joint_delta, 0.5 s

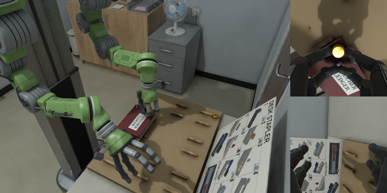R joints 2 -40 55 97 154 66 -20, 549 -241 1019, 81 -14 -57, -58 -10 -81, 114, tips 18 -65 147, 18 65 147, -18 65 147, -18 -65 146. L joints -22 -37 84 58 130 134 -61, 406 65 943, 0 1 -100, 84 -55 -1, 20, tips 19 17 146, 18 -19 146, -18 -6 142, -18 6 142. Torso joints 781. Base. Camera 744 -540 1619, -39 66 -64, 87 49 -3

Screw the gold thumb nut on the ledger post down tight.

R500499505502498508496500t500499500i500499500m500500500r500500500 L503480520499500503332485t499483493i501526489m500511495r500490495 T496 B500500500
